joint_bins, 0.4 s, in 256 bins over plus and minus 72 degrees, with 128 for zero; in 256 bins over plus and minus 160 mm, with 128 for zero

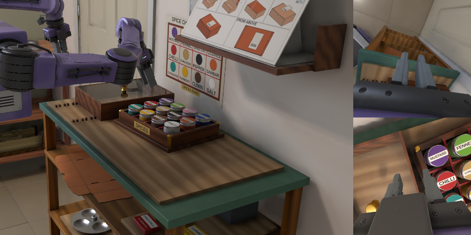R joints 83 7 104 67 -84 -118 105, 631 -17 972, 35 -15 -92, -19 -98 9, 42. L joints 155 74 28 113 -56 -95 -26, 479 395 1004, 19 7 -98, 98 8 20, 18. Torso joints 728. Base. Camera -349 -1414 1466, 59 73 -35, 79 -61 5

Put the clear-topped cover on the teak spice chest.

123 117 139 120 128 141 67 114 128 128 128 128 128 128 128 49 128 128 128 128
